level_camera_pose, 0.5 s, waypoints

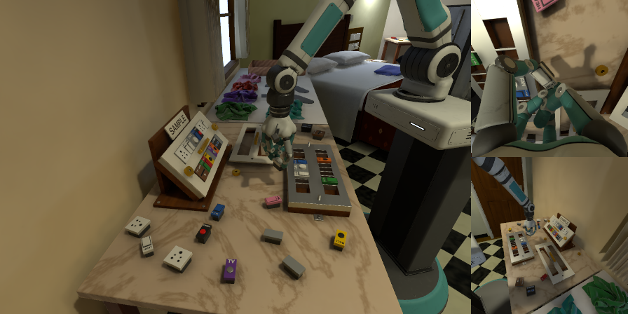R 117 415 691, -1 100 0, -37 0 93, 35, tips 0 -45 147, -20 7 91, 9 13 147, -8 13 148, 14 4 117. Base. Camera 1294, -2 51 86, 100 5 0
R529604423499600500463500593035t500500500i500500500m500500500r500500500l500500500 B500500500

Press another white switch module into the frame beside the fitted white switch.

R540603412500600499409500541021t500514496i500499502m499491496r501491496l503501496
